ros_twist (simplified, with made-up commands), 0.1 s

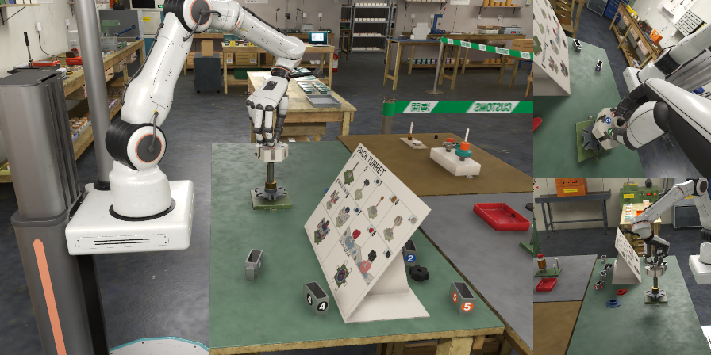R 435 253 1080, 0 0 -100, -64 -77 0, 26, tips 22 43 177, 34 89 178, 9 90 178, -15 61 79, -31 60 72. Base. Camera 269 -1055 1489, 11 92 -38, 99 -11 1

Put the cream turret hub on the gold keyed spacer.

twist: {linear: {x: 0.002, y: 0.006, z: -0.054}, angular: {x: 0.00, y: 0.00, z: 0.00}}
gripper: {position: 0.011}
thumb: {thumb_x: 0.000, thumb_y: 0.000, thumb_z: 0.000}
index: {index_x: 0.000, index_y: 0.000, index_z: 0.000}
middle: {middle_x: 0.000, middle_y: 0.000, middle_z: 0.000}
ring: {ring_x: 0.000, ring_y: 0.000, ring_z: 0.000}
little: {little_x: 0.000, little_y: 0.000, little_z: 0.000}
cmd_vel: {linear: {x: 0.000, y: 0.000}, angular: {z: 0.00}}
